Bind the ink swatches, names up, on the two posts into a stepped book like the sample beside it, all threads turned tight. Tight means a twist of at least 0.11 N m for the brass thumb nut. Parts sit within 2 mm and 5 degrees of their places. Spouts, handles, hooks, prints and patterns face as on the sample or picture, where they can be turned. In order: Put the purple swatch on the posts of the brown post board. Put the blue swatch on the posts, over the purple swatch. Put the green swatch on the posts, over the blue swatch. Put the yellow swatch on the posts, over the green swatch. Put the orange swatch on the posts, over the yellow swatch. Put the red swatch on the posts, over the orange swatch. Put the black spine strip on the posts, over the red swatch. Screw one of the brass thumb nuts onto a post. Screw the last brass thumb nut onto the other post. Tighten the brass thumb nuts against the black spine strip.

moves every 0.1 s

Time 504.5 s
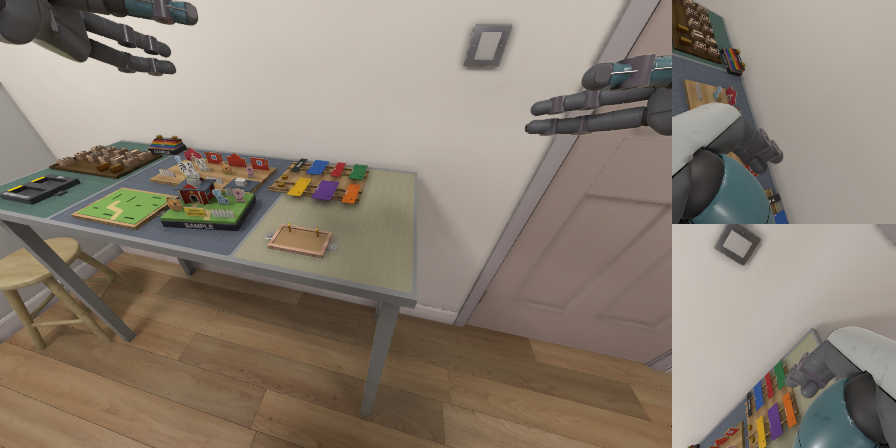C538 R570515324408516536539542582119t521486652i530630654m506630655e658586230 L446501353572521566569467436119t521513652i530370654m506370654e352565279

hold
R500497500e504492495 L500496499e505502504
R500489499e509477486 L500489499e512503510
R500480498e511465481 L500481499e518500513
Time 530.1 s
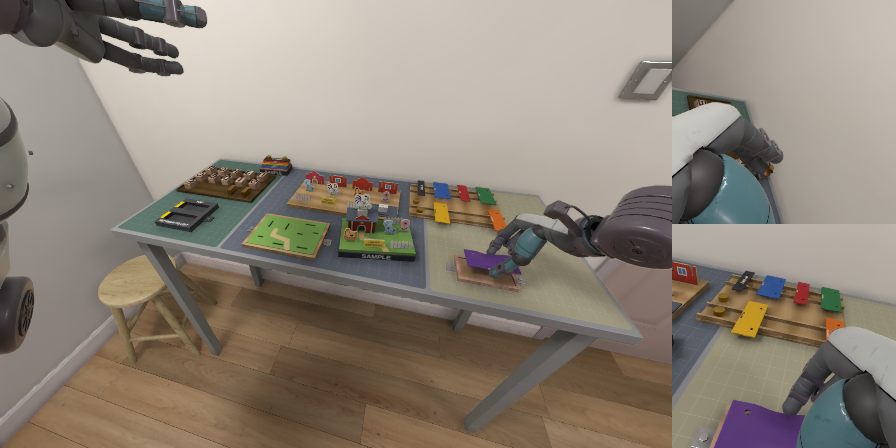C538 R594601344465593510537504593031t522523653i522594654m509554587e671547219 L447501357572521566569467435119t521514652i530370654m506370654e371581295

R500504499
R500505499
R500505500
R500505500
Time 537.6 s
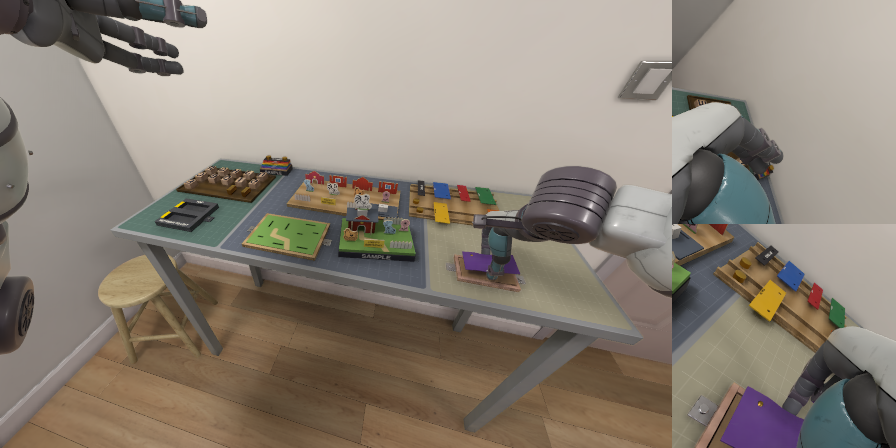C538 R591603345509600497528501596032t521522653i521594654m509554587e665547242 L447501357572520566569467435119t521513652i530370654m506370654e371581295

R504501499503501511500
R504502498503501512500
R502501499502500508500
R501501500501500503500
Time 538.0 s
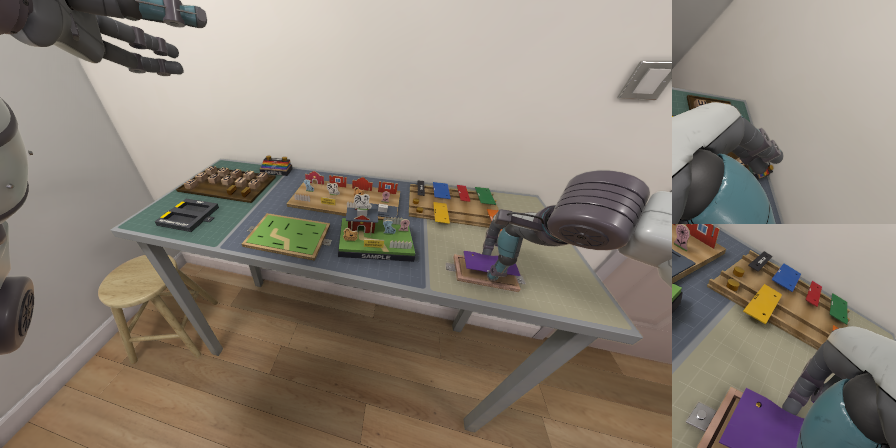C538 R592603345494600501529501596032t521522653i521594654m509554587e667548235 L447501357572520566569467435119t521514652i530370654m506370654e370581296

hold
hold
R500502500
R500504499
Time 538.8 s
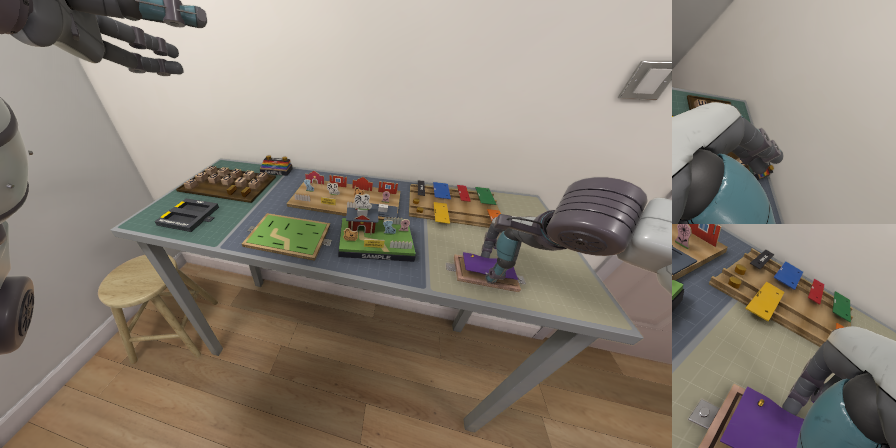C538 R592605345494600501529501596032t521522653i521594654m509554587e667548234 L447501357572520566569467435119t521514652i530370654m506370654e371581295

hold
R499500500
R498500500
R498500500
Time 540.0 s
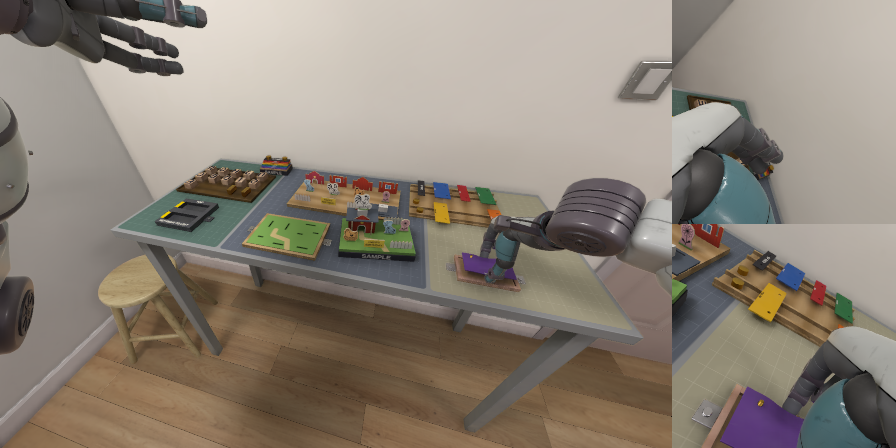C538 R592605345494600501528501596032t521522653i521594654m509554587e667548234 L447501357572520566569467435119t521514652i530370654m506370654e371581296

Rt500499500
Ri500501500
Rt500499500i500501500
Rt500499500
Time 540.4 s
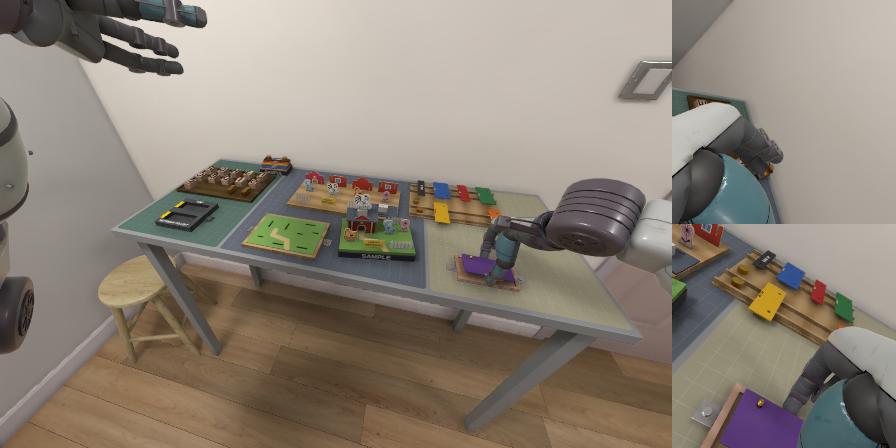C538 R592605345494600501528501596034t521520653i521596654m509554587e667548234 L447501357572520566569467435119t521514652i530370654m506370654e371581295

Rt500497500i500503500
Ri500502500
Rm500500502
Ri500501500m500500504
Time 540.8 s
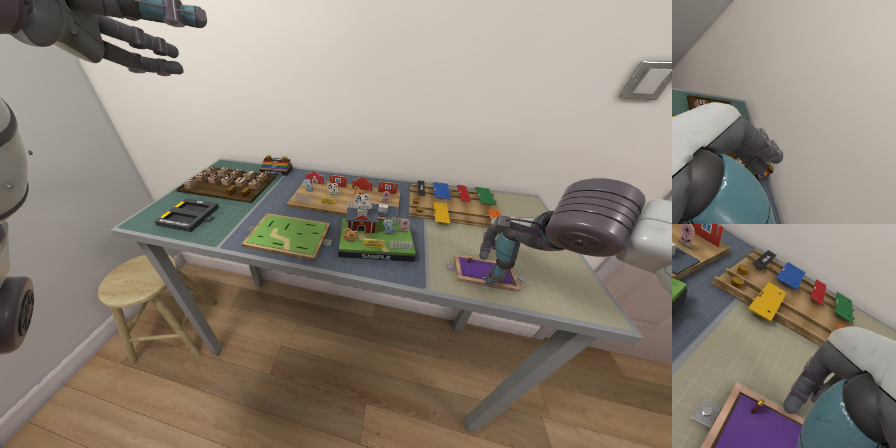C538 R592606345494600501528501596038t521518653i521598654m509554587e667548234 L447501357572520566569467435119t521514652i530370654m506370654e371581296

Rm500500504
Rm500500503
Rt500499500m500500502
hold
Rm500500501
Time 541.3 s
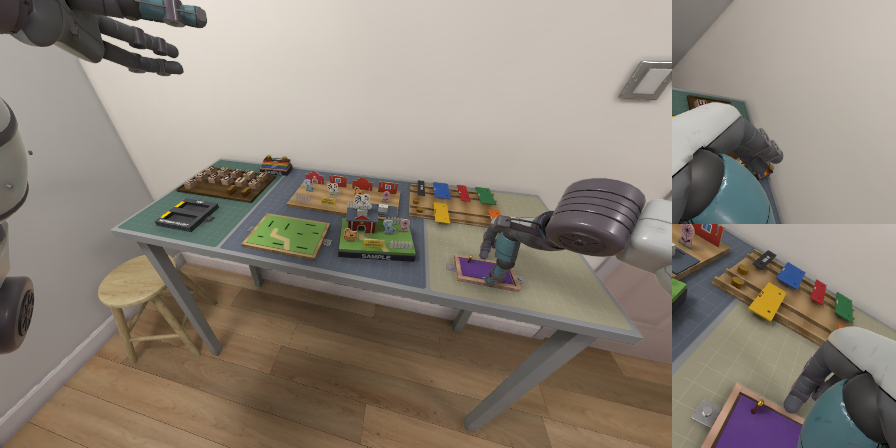C538 R592605345494600501528501596039t521517653i521599654m509554592e667548234 L447501357572520566569467435119t521514652i530370654m506370654e371581296

R500494500t500502500i500499500
R500484500t501506500i501494500m500500499e501491500
R500481504501504501500t500502500i500499500m500500501
R501485512503512501500t500506500i500494500m500500499
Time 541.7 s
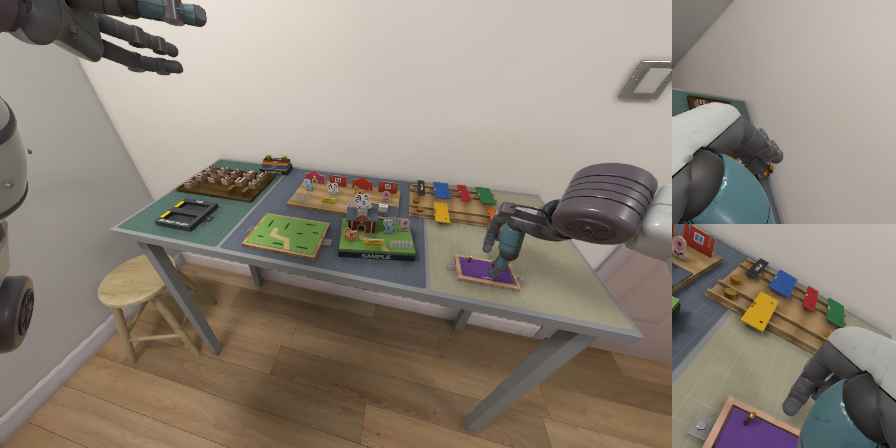C538 R592599346493600503533500594034t521521653i522596654m509554593e667546235 L447501357572520566569467435119t521514652i530370654m506370654e371581296

R502491523504517502500t500498500i500502500m500500501
R502494533504518502500i500502500
R502496540504518502500
R501497543505518502500e482503539
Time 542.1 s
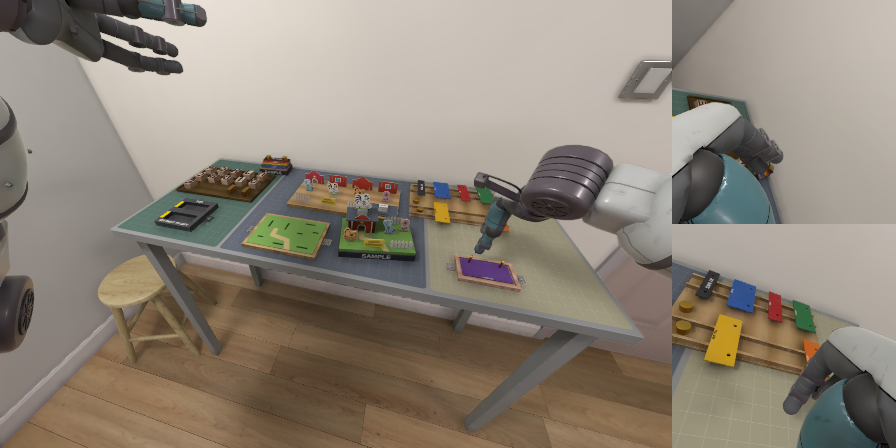C538 R592596361490599511557497582036t521519653i522597654m509554593e663548246 L447501357572521566569467436119t521514652i530370654m506370654e371581296

R502498544505519501500e481502539
R502498544505519501500e478504540
R502499544505518502500e477505538
R502500545505518502500e475504538
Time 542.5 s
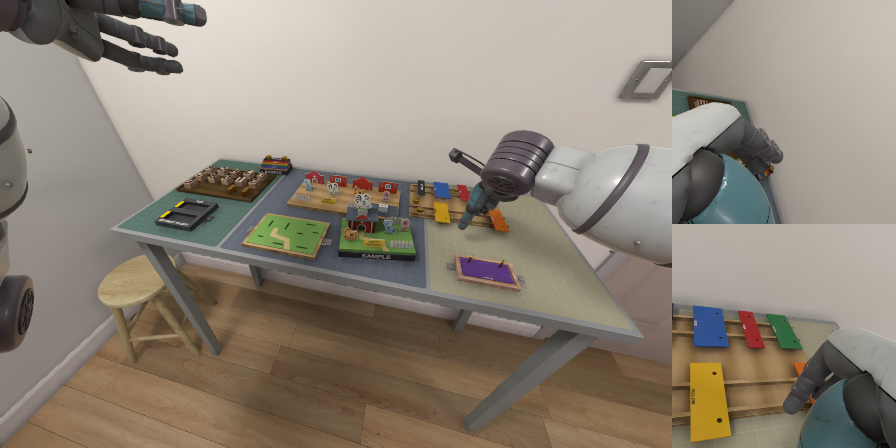C538 R594596381491598520578495563036t522519653i522597654m509554593e654549263 L447501357572521567569467436119t521514652i530370654m506370654e371580296

R501500545505518501500
R501500544505519501500
R501501544505519501500
R501502545506518501500e466504536
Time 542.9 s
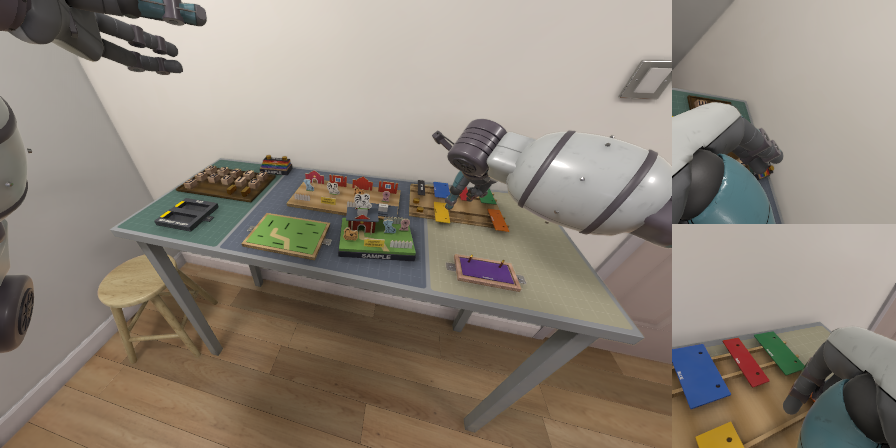C538 R594596400494596528592494539036t522519653i522597654m509554593e641552279 L447501357572521567569467436119t521514652i530370654m506370654e371580296

R501503545506518501500e464502535
R502502545505519501500e461502534
R501504544505519502500e457503535
R501504545505518501500e453502534
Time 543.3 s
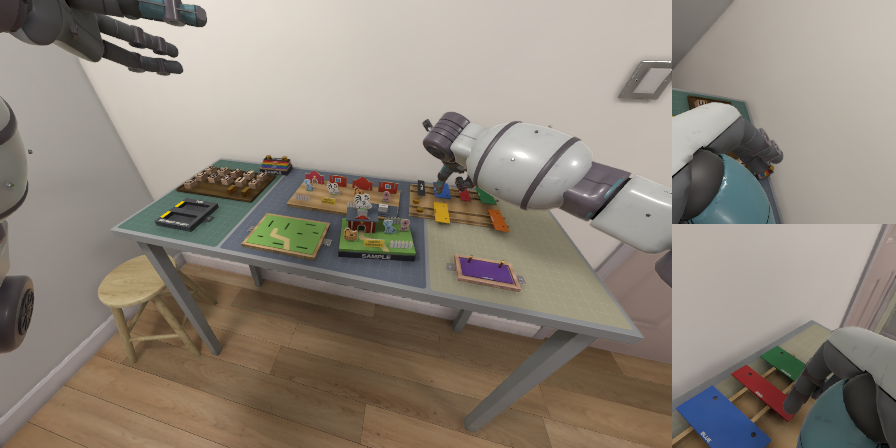C538 R595597420500594535599496511036t522519653i522597654m509554593e624553295 L447501357572521567569467436119t521514652i530370654m506370654e371581296

R501504541505518501500e451502532
R500504534506519501500e452501527
R500506525506519501500
R500506517506518501500
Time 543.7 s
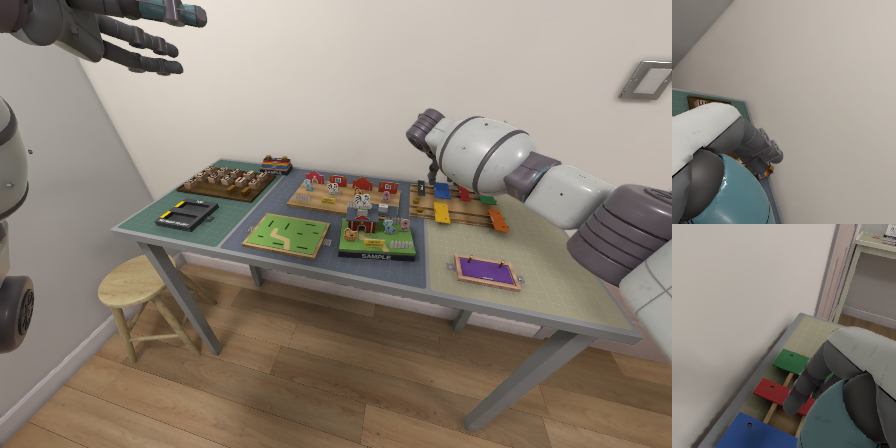C538 R596600434507591540599499484036t522519653i522597654m509554593e604553307 L447501357572521567569467436119t521514652i530370654m506370654e371581296

R500506510504514501500
R500503504502507500500
hold
hold
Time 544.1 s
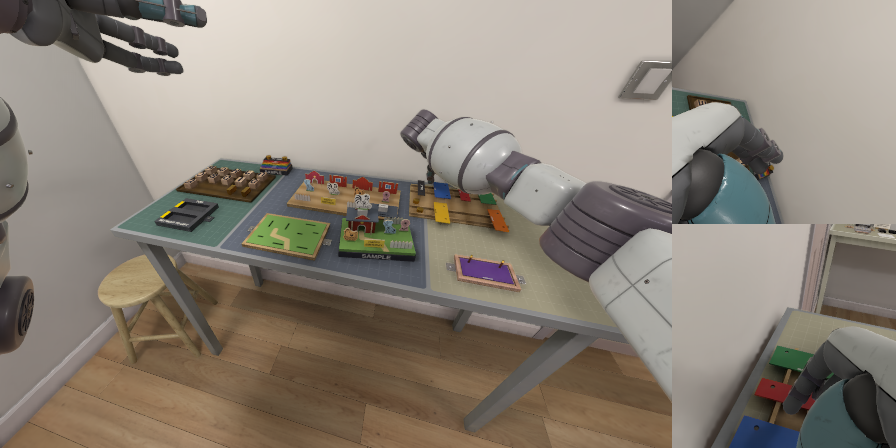C538 R596601435511590542597500474036t522519653i522597654m509554593e596554310 L447501357572520566569467435119t521514652i530370654m506370654e371581296

hold
R500507499
R499514498
R500516499
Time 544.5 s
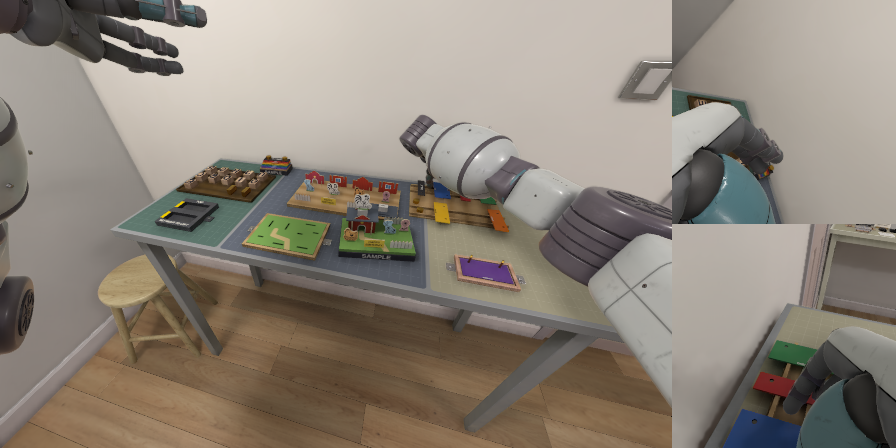C538 R596604435511590542597500474036t522519653i522597654m509554593e596556310 L447501357572520566569467435119t521514652i530370654m506370654e371581296

R500511500
R500506500500501500500
hold
hold
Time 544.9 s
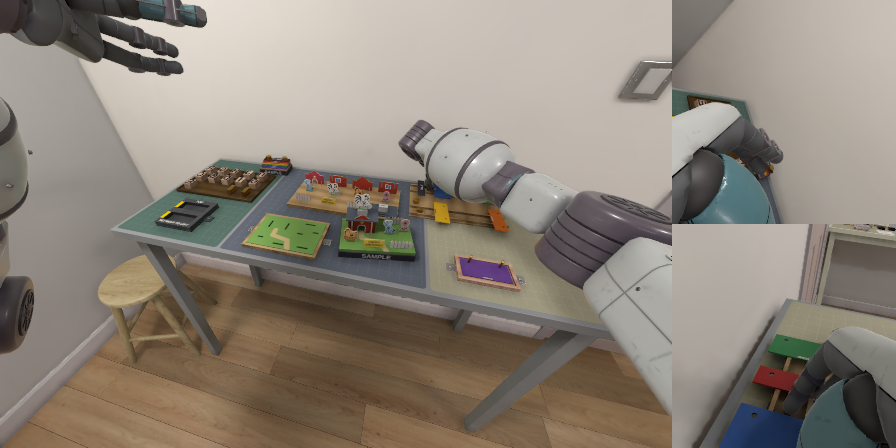C538 R596607435511590542596500474036t522519653i522597654m509554593e595557310 L447501357572520566569467435119t521514652i530370654m506370654e371581296

hold
Rt500502500i500499500
Rt500505500i500496500
Rt500505500
Rt500504500i500496500
Rt500501500i500498500m500500499
Rt500502500i500498500m500500497
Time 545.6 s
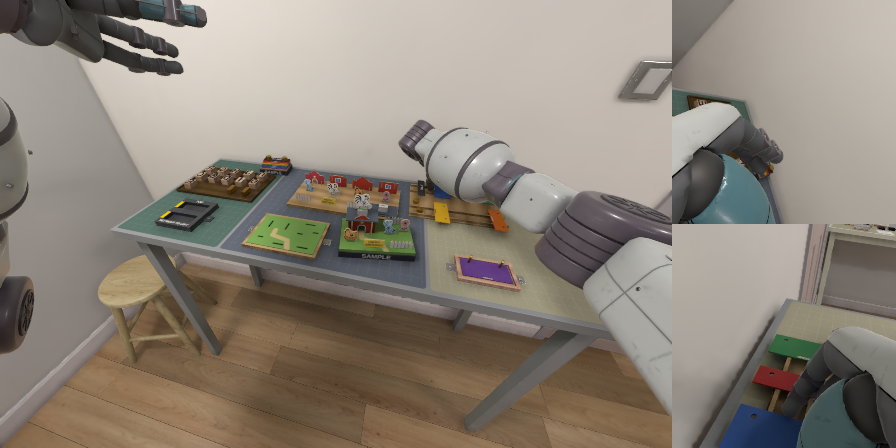C538 R596607435511590542596500474030t521523653i522593654m509554593e595557310 L447501357572520566569467435119t521514652i530370654m506370654e371581296

R500498500i500498500m500500496
R500491500i500498500m500500496
R500484499500498500500t500502500i500497500m500500497
R500481493500492500500t500503500e526490490
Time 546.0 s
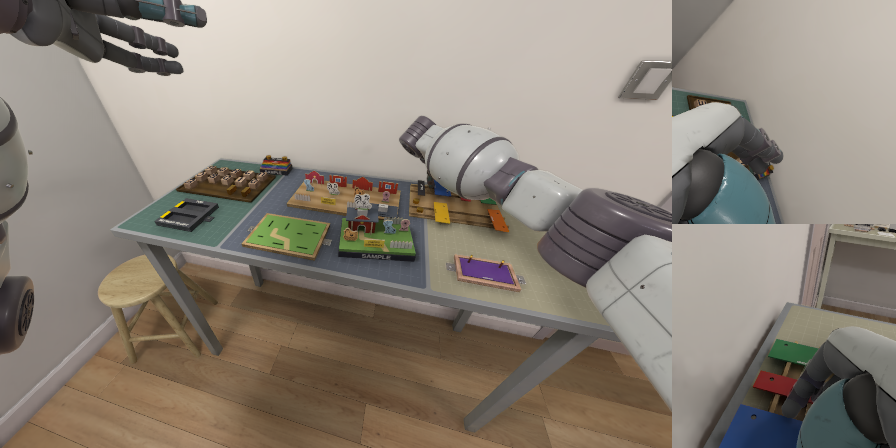C538 R596603435511590542597500475029t521524653i522592655m509554588e597556309 L447501357572520566569467435119t521514652i530370654m506370654e371581295

R501483485500485500500m500500499
R502486474500482500500t500504500i500497500
R502490464500481501500m500500499
R501493458500480501500e559500461
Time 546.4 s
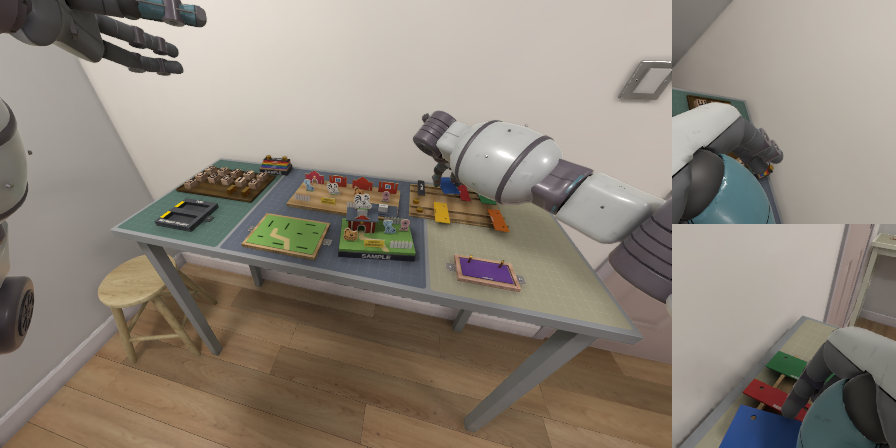C538 R596596424501590544600499499028t521525653i522592655m509554587e618555298 L447501357572520566569467435119t521514652i530370654m506370654e371581295

R500495455499480501500
R499495454499481501500t500502499m500500501
R499497454499481501500i500498500m500500502e545500456
R500499455499480501500e542498455
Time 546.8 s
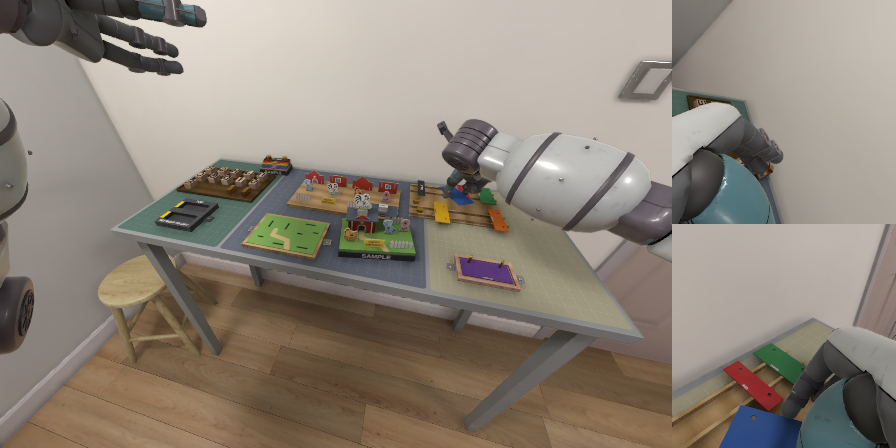C538 R595594405489590542596499527028t521525653i522592655m509554587e640555280 L447501357572520566569467435119t521514652i530370654m506370654e371581295

R500500455499480501500t500502500m500500502e538498454
R500501454499481501500t500501500e535498453
R500500455499481501500m500500502e533496451
R499502455499480501500e529495452
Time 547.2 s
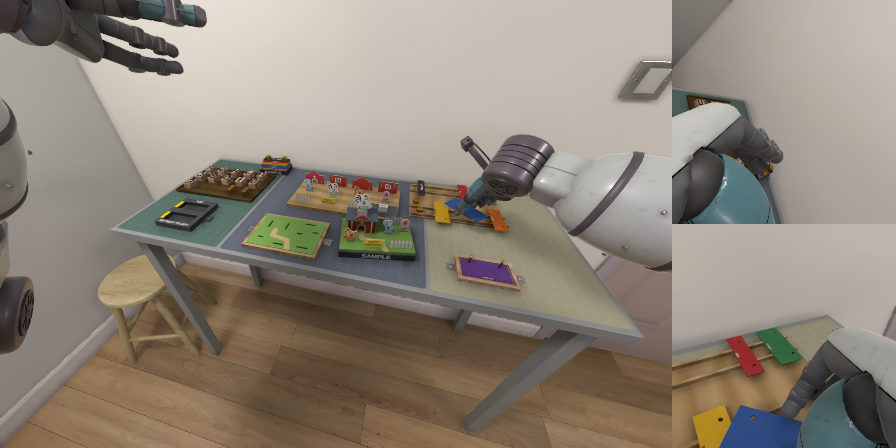C538 R594594385478590537585499553028t521524653i522592655m509554589e655554260 L447501357572520566569467435119t521514652i530370654m506370654e371581296

R499502455499480501500e527495450
R500503455499481501500e525495448
R500503455499481501500e522493448
R499504455499480501500e518491450
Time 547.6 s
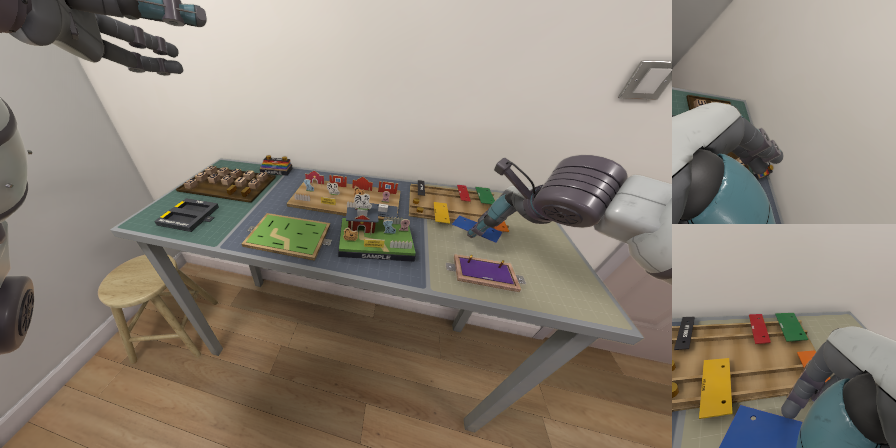C538 R594595365469590529566499575028t521524653i522592655m509554590e665551239 L447501357572520566569467435119t521514652i530370654m506370654e371581295

R499506457499480501500
R499506463500481501500m500500501
R500506471500481501500
R500507480499480501500
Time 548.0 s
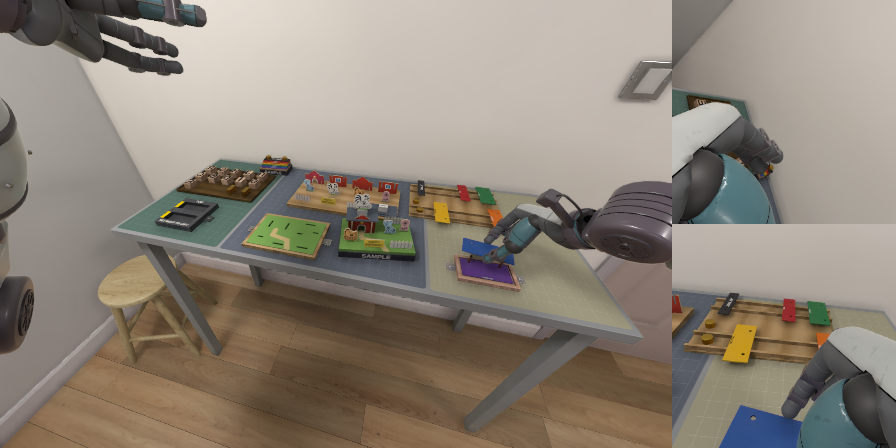C538 R593597349462591519543499590028t521524653i522592655m509554591e671548221 L447501357572520566569467435119t521514652i530370654m506370654e371581296

R500508487499481501500
R500505494500489501500
R501501499500496501500
R500500500
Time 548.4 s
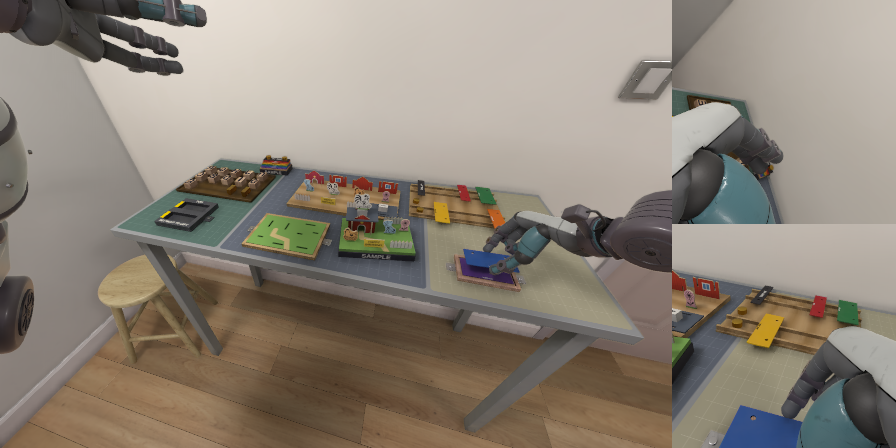C538 R593599345459590512526499597028t521524653i522592655m509554591e671547216 L447501357572520566569467435119t521514652i530370654m506370654e371581296

R500500500500500501500
hold
hold
R500502500501501499500
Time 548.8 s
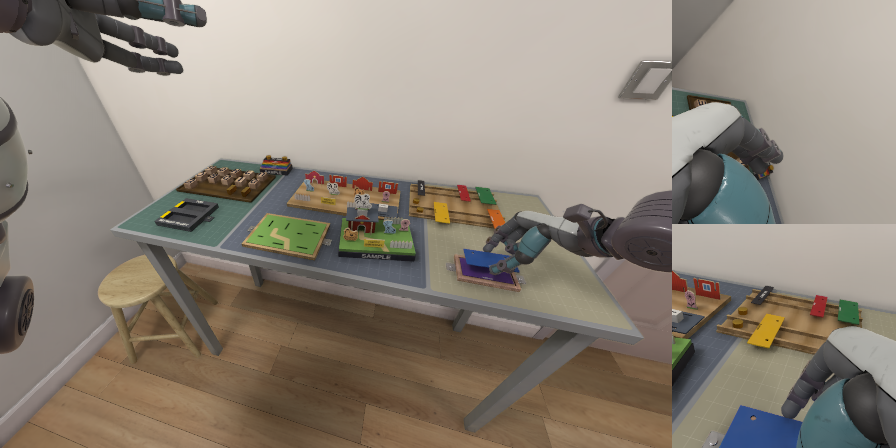C538 R593599345458590512526500597028t521524653i522592655m509554591e672547216 L447501357572520566569467435119t521514652i530370654m506370654e371581296

R500503500502502499500
R500503500
R500504500
R500504500
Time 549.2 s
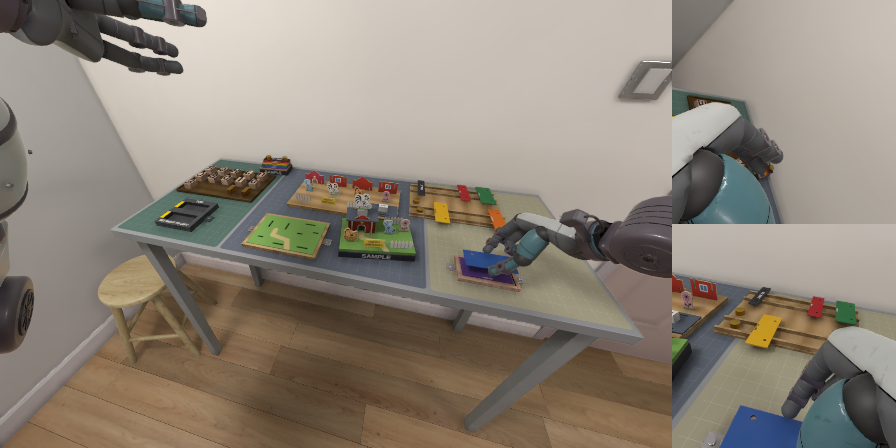C538 R593600345459590514528498596028t521524653i522592655m509554591e672548215 L447501357572520566569467435119t521514652i530370654m506370654e371581296

R500504500
R500505500
R500505500
R500505501
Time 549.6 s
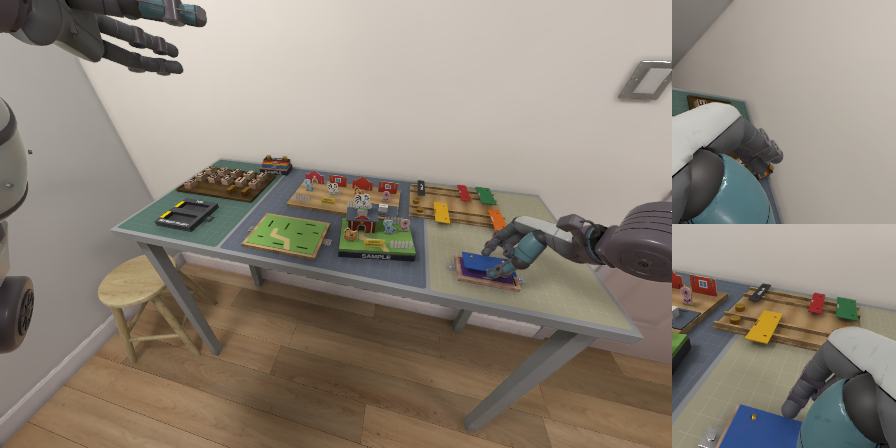C538 R593602345459590514528498596028t521524653i522592655m509554591e672548215 L447501357572520566569467435119t521514652i530370654m506370654e371581296

R500505501
R500505500
R500505500
hold
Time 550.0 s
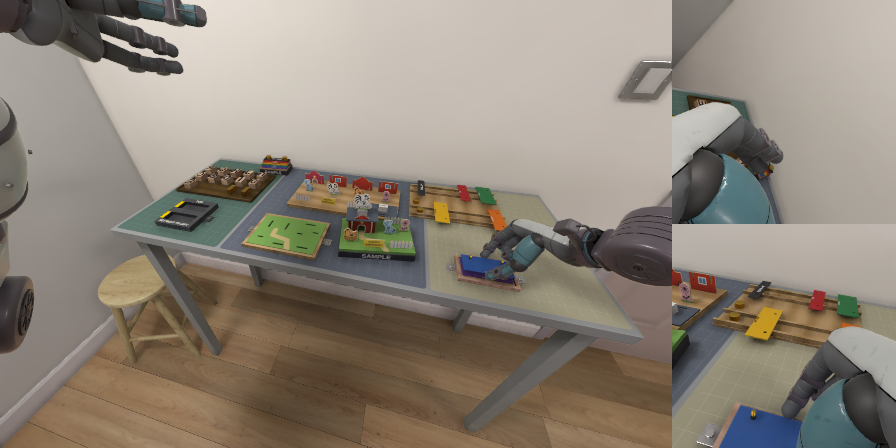C538 R593605345459590514528498596028t521524653i522592655m509554591e671549216 L447501357572520566569467435119t521514652i530370654m506370654e371581296

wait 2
Rt500501500i500499500
Rt499500500i500499500
Rt500499500i500501500
Rt500499500
Rt500498500i500502500
Rt500498500
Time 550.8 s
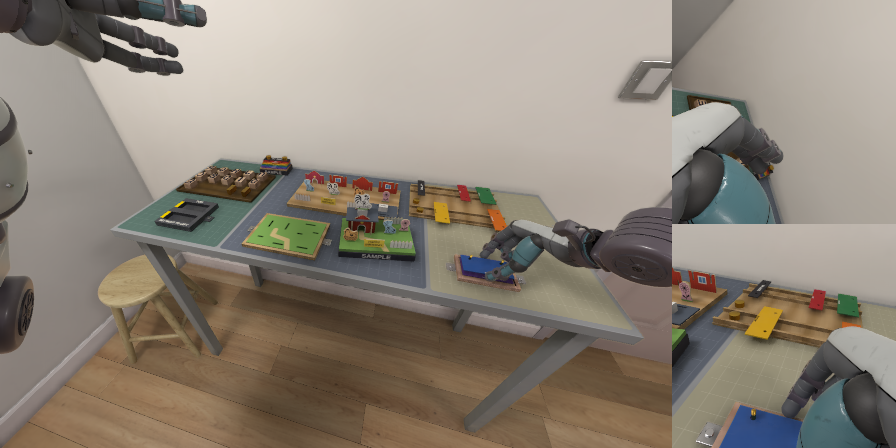C538 R593605345459590514528498596030t521523653i522593655m509554591e671549216 L447501357572520566569467435119t521514652i530370654m506370654e371581296

Rt500494500i499504500
Rt500494500
Rt500495500
Rt500497500
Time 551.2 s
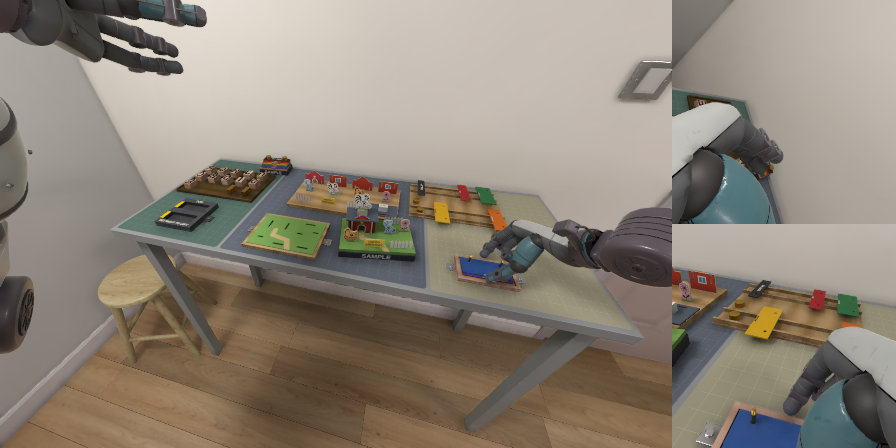C538 R593605345459590514528498596037t521518653i521597655m509554591e671549216 L447501357572520566569467435119t521514652i530370654m506370654e371581296

R500495500i500501500
R500486500t500502500m500500501
R502482504500505500500t500503500i500500499
R505485511500512500500m500500501
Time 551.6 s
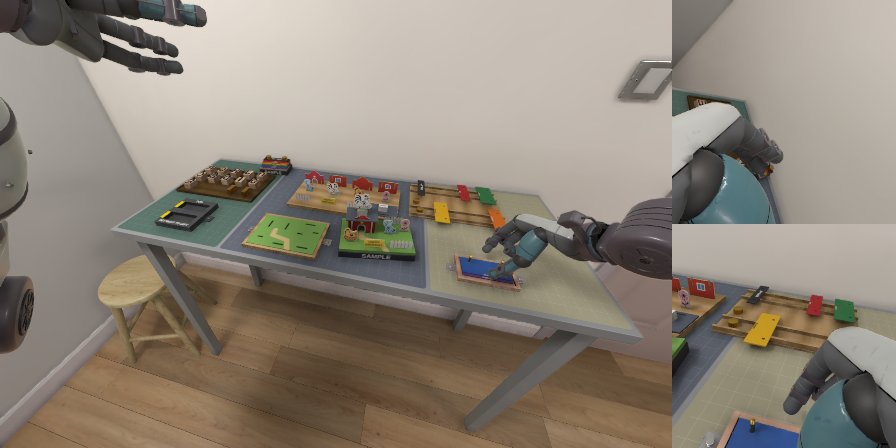C538 R593600346460590515531498595037t521518653i521597655m509554592e671548216 L447501357572520566569467435119t521514652i530370654m506370654e371581296

R509491520500517500500e497500518
R514494529500518500500e494501527
R517496535500519499500e494504530
R517497538500519499500i500499500e492506534
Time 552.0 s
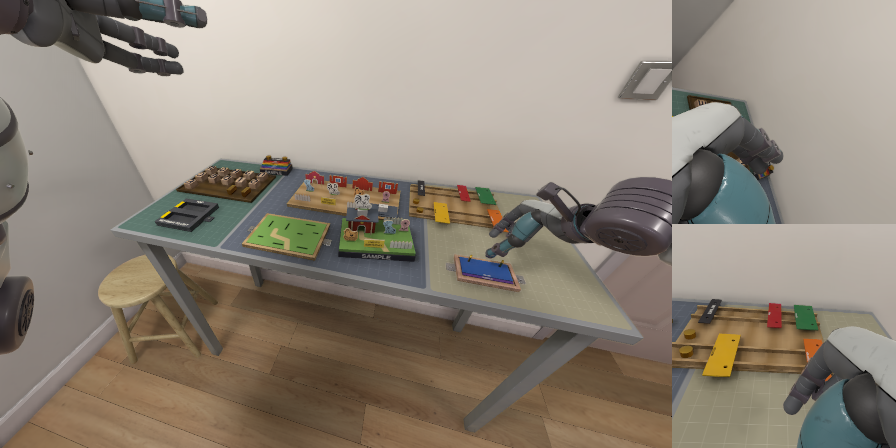C538 R599597358464590525554498584036t521519653i521597654m509554592e670549226 L447501357572520566569467436119t521514652i530370654m506370654e371581296

R517498539500519500500
R518498540500519500500
R518499540500519499500
R518500540500519499500e484505539
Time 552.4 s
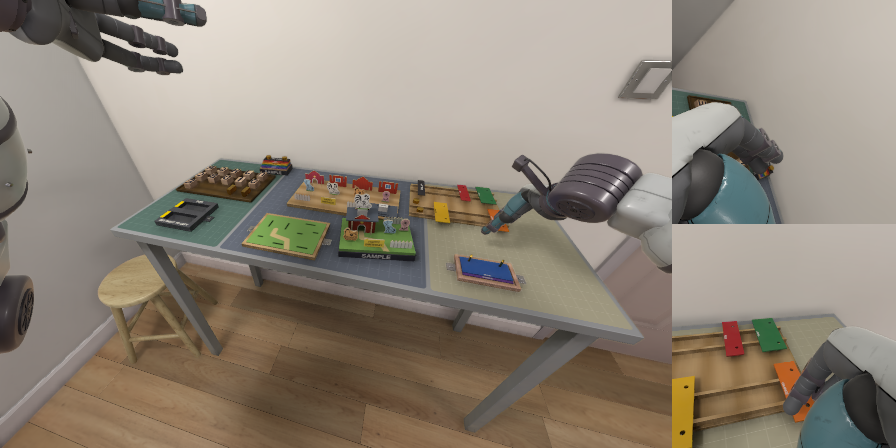C538 R607596375472590533575500566035t521519653i521596654m509554592e664552242 L447501357572521566569467436119t521514652i530370654m506370654e371581296

R517500540500519499500e482503540
R517500540500519499500e480502541
R517502540500519499500
R518502541501519499500
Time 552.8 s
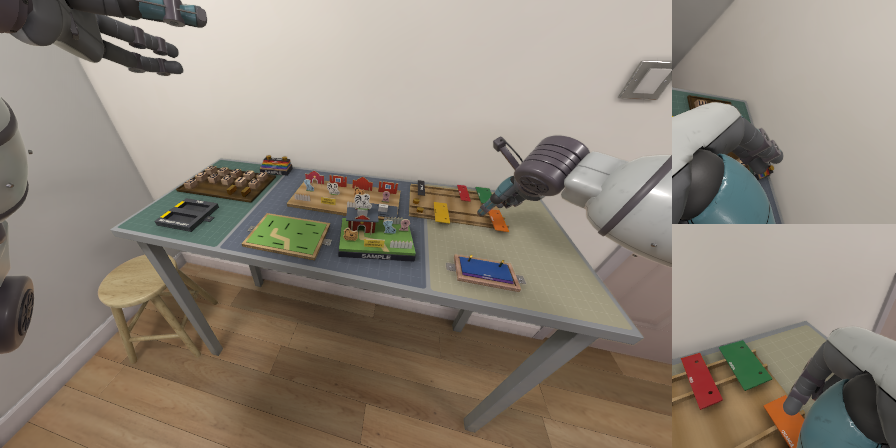C538 R615596393481590539591500542035t521519653i521596654m509554592e656554259 L447501357572521567569467436119t521514652i530370654m506370654e371581296

R518502541500519499500
R517503540500519499500e470501542
R517503541500519499500e467499542
R517504541500519499500e463500542
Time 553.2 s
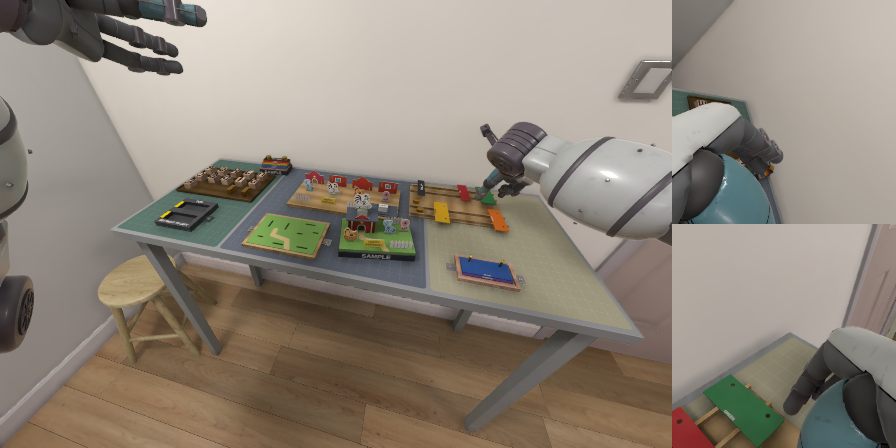C538 R624597410493590542599501516035t521519653i521596654m509554592e644555276 L447501357572521567569467436119t521514652i530370654m506370654e371581296

R515505537501519499500e461500541
R513505531501519499500
R509506523500519499500
R505507516500519499500
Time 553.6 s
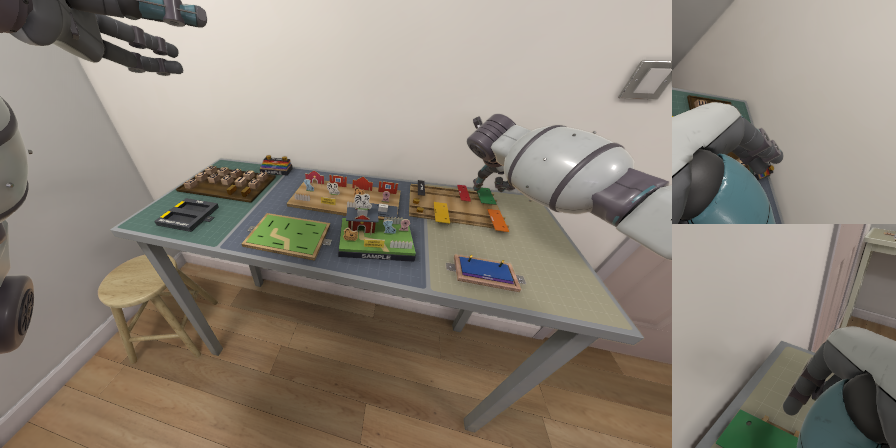C538 R630599424504590542599501488035t521519653i521596654m509554592e627555292 L447501357572521567569467436119t521514652i530370654m506370654e371581296

R503506509500515498500
R501503504500508499500
hold
hold
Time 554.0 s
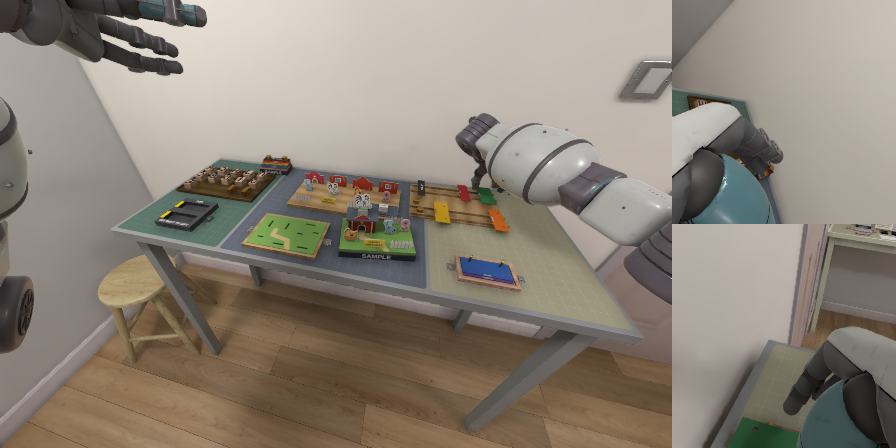C538 R631601426510590541597501474035t521519653i521596654m509554592e619555298 L447501357572520566569467436119t521514652i530370654m506370654e371581295

hold
R500507499500500499500
R499513499t501505500i501495500m500500499
R499515499t500501500i500499500m500500501
